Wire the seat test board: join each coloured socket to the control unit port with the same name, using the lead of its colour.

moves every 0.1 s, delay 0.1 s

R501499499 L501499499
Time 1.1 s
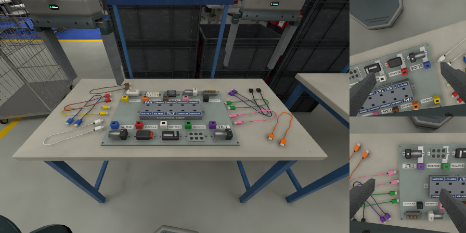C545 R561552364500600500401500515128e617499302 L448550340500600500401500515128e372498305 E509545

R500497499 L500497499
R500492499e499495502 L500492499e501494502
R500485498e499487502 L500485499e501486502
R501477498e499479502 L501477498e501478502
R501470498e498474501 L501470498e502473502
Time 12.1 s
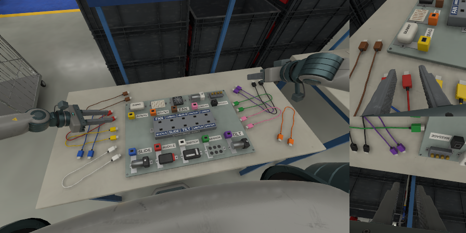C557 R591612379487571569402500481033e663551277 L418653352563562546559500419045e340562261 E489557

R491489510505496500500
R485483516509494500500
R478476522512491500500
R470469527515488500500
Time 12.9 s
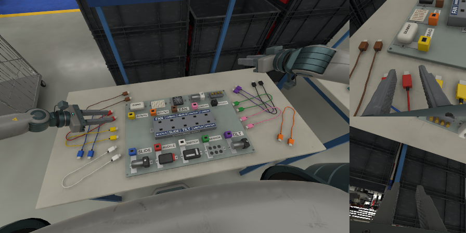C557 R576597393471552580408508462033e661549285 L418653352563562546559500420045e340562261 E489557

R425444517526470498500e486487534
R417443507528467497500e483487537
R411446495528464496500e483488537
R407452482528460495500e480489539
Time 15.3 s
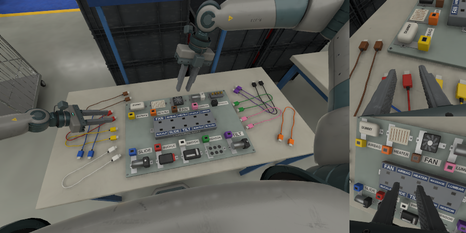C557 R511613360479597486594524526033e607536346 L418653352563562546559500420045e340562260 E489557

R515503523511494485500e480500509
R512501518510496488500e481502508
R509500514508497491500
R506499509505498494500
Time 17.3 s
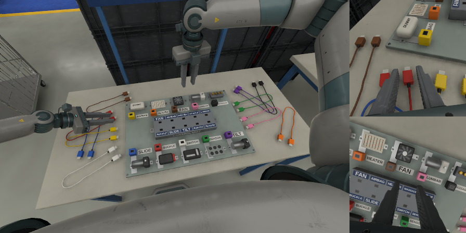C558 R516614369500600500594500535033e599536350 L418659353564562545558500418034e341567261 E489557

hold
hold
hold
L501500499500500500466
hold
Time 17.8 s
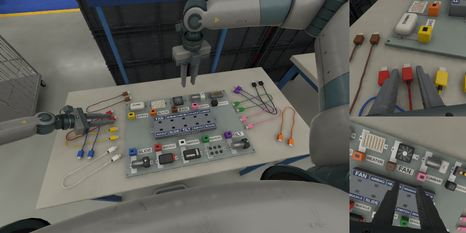C557 R516614369500600500594500535033e599536350 L418661353565562545557500418034e342570261 E489557

L501499499
hold
hold
hold
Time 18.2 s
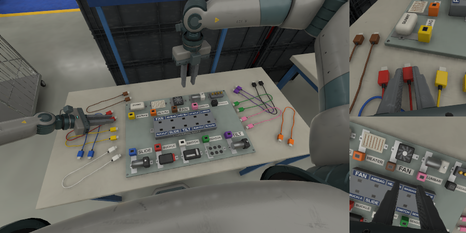C557 R516614369500600500594500535033e599536350 L418661353565562545557500418019e342570261 E489557

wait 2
L495490499499499501500
L488479499499498502500
L478463498498496503500
L470451497498495503500
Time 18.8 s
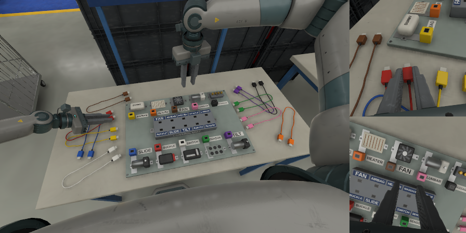C558 R516614369500600500594500535033e599536350 L416658353563563546558500419019e341568260 E489557

L465443497497494503500e490451481
L463440497497494503500e491458475
L462439497497494504500e492466468
L462439497497493504500e493477465
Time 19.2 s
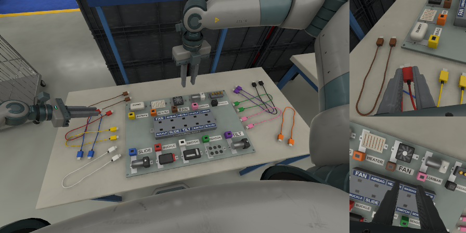C557 R516614369500600500594500535033e599536350 L405641352558566548563500423019e338553254 E489557

L462439497497493504500e494484465
L465439497496493504500e496484469
L475438498496493504500
L486439500496494504500
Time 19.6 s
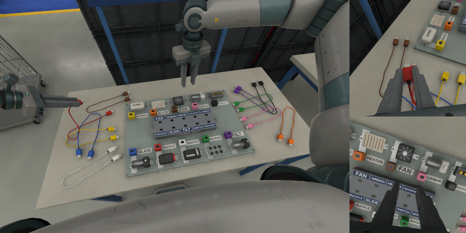C557 R516614369500600500594500535033e599536350 L393622352552570549569500428019e336547242 E489557

L494438501497494504500
L497439502497494503500
L499438501497493503500
L499439501496493503500e502479503
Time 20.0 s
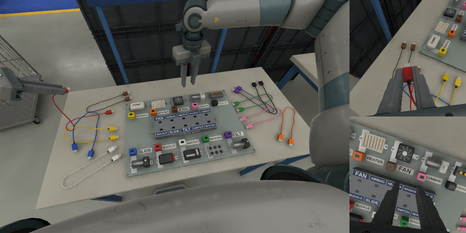C557 R516614369500600500594500535033e599536350 L390603352546574550574500433019e335542237 E489557

L499438501496493503500e503476506
L499438501496494503500
L499438501496494503500
L499439501496494503500
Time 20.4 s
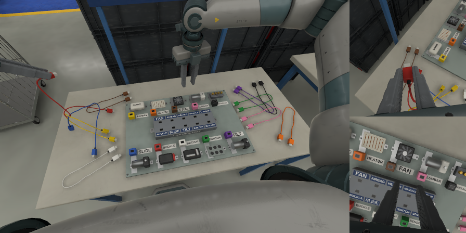C557 R516614369500600500594500535033e599536350 L389586353540577550578500438019e336536238 E489557

L499442501496493503500
L499446500496493503500e507472513
L498452497496493503500e507473510
L496456494496493503500
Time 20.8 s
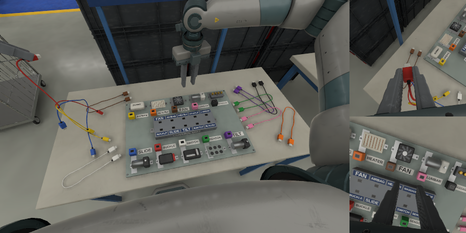C557 R516614369500600500594500535033e599536350 L388566353534580549583499444019e337528241 E489557

L493463487496494503500
L490470481496494503500
L487478474496494503500
L484485468496493503500
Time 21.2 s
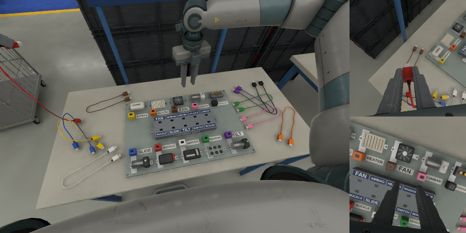C557 R516614369500600500594500535033e599536350 L386555349528583548587500450019e339522241 E489557

L482491464495493503500
R499500498500500500503 L482495463495493502500
R491501495498502499500 L482496463495494502500
R479503491495505498500 L483495466495494502500
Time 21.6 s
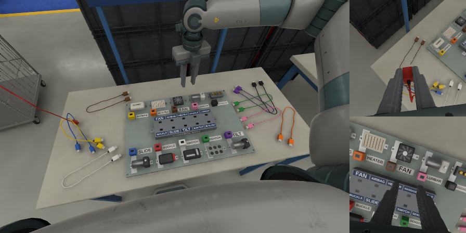C557 R516614369500600499594500535036e599536350 L380552339522586546590500457019e338524235 E489557

R462505485490508497500 L484491470495493502500
R448508480487511496504 L486486475495493502500
R438509476484513496500 L490476482495493502500e503487499
R435510474483514496503 L494467489495494502500e506476507
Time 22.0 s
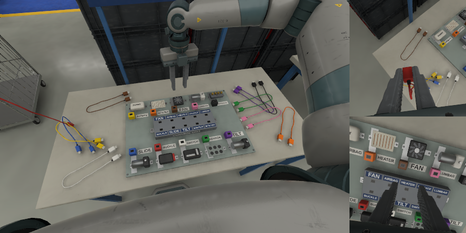C557 R504616365503599489596500527040e588538354 L374549330517589543593500464019e337527230 E489557

R434510474483514497500 L498457497495494502500e510464515
R434511473483514497500 L502450504495494502500
R434512473483514498500 L503447507495493502500
R435514473483514499500 L503448508496493502500
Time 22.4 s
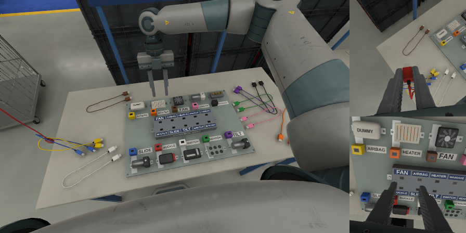C557 R483620357504595470599499512043e566543358 L373536329513591539595499470019e340518232 E489557

R441518476484513500500 L503455507496493502500
R449521478485512501503 L502462506496493502500
R461521483488509501500 L502470504496494501500
R473519488491507501500 L502477502497496501500
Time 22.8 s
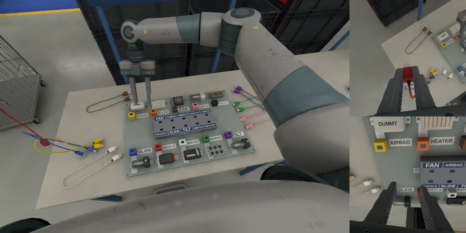C557 R465625350500588453600499498046e548553357 L374523332508593535597500477019e345506239 E489557

R485513493
L501492499
hold
L501498499500499500500
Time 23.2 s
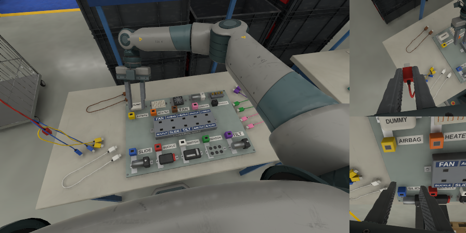C557 R459630348497585447600500493046e542559356 L374519332507594533598500480019e347502242 E489557

hold
hold
hold
hold
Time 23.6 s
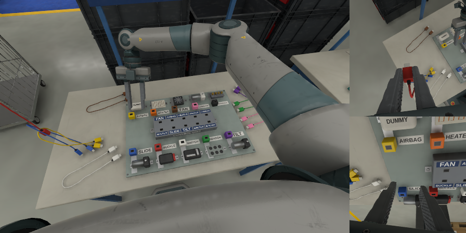C557 R459630348497585448600500493046e542559356 L373519332507594533598500481019e347501242 E489557

hold
hold
hold
L503498498
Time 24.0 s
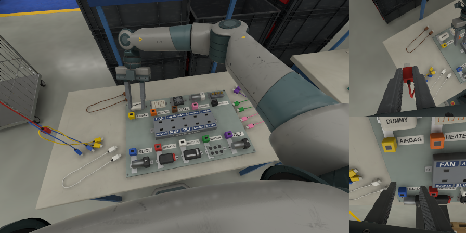C557 R459630348497585448600500493046e542559356 L373519332507594533598500481019e347501242 E489557

hold
hold
hold
hold
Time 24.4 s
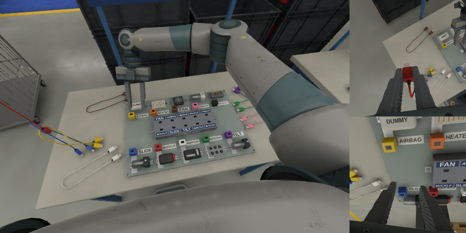C557 R459630348497585448600500493046e542559356 L374518332507594533598500481019e347501242 E489557

L502499499
hold
hold
hold
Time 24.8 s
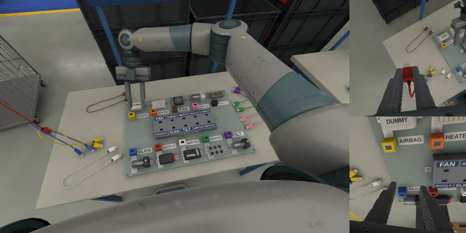C557 R459630348497585448600500493046e542559356 L374518332507594533598500481019e347501242 E489557

hold
hold
L503507503
L504517508
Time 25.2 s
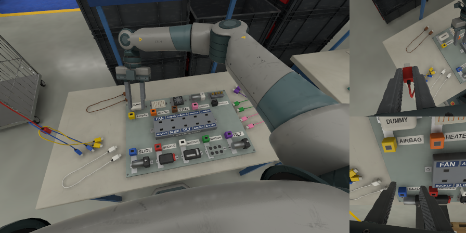C557 R459630348497585448600500493046e542559356 L374519332507594533598500481019e347501242 E489557

L505531515e496509506
L504542519e495513507
L501550520e493517506
L497555518
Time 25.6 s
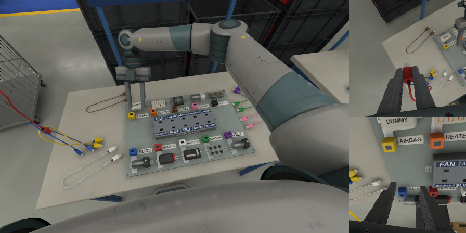C557 R459630348497585448600500493046e541559356 L375529337507594533598500481019e346504243 E489557

L492556514
L486556510
L479554507
L473551507
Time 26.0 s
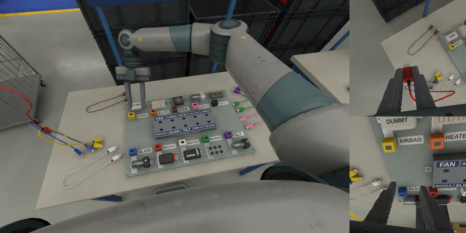C557 R459630348497585448600500493046e542559356 L371547342507594533598500481019e343511244 E489557

L467548507e492524495
L463545508
L463539508
L465534508
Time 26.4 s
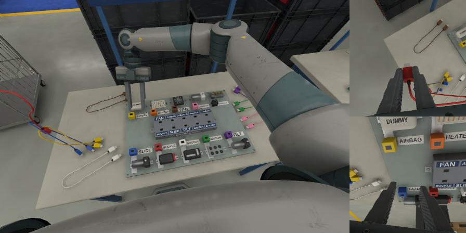C557 R459630348497585448600500493046e542559356 L361562345507594533598499480019e340520242 E489557

L472526506
L480518504
L495507500
L510496497
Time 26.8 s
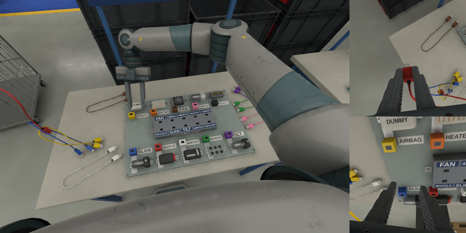C557 R459630348497585448600500493046e542559356 L352571347507594533598499480019e339524241 E489557

L526485493
L538477490
L544471488e505482503
L545467487e506480504
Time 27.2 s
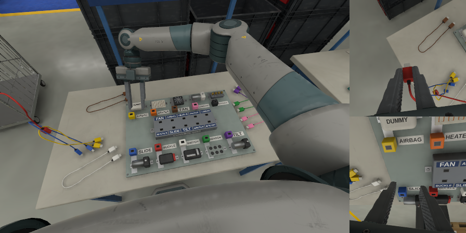C557 R459630348497585448600500493046e542559356 L359567345507594534598500481019e339524241 E489557

L541462488
L536458490
L527452493
L519448495
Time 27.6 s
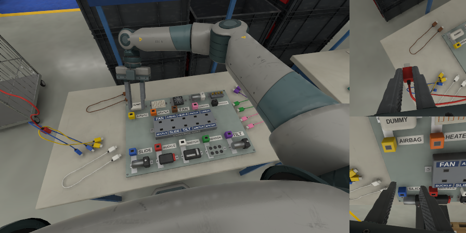C557 R459630348497585448600500493046e542559356 L371555342507594533598500481019e341517242 E489557

L511445496e512472510
L507444497e513471510
L504447498e513472509
L503452498
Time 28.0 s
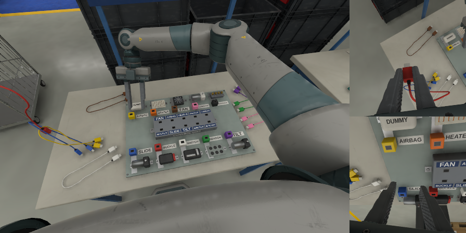C557 R459630348497585448600500493046e542559356 L374538341507594533598500481019e344509244 E489557

L502462499
L502471499
L502481499
hold
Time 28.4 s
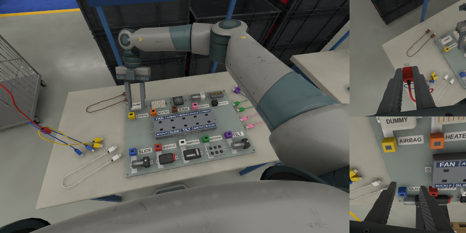C557 R459630348497585448600500493046e541559356 L375527341507594533598500481019e347503246 E489557

hold
hold
hold
L500494497
L499488495
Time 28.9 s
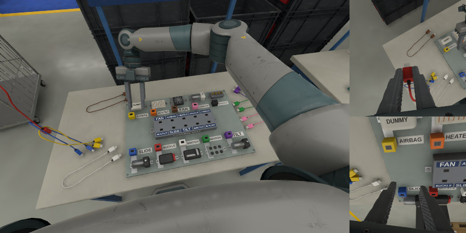C557 R459630348497585448600500493046e542559356 L375525341507594533598500481019e348501247 E489557

L498479491
L497472489
L496470488
L497470489
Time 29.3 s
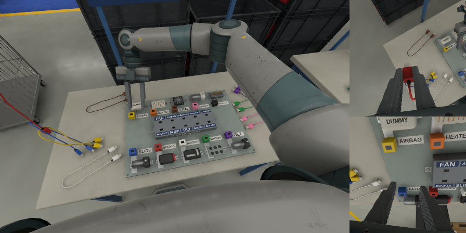C557 R459630348497585448600500493046e542559356 L374521339507594533598500481019e349500246 E489557

L498476491
L499483493
L500496497e502497500
L502510500e498503499
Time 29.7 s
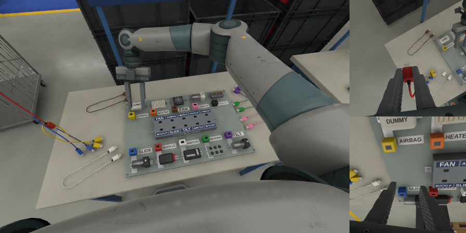C557 R459630348497585448600500493046e542559356 L372513337507594533598500480019e350497246 E489557

L504527504e494511499
L506540507e490518500
L506548509e489522501
L506551509e489523501
